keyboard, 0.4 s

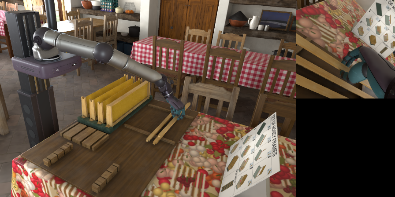R 201 684 1132, 0 100 0, 88 0 -47, 14, tips 15 33 124, 23 62 125, 6 62 125, -10 42 56, -22 42 51. Base. Camera 1526, 2 45 89, 100 -5 0

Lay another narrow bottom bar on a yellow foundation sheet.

> a74 r33 w36 k1 x14
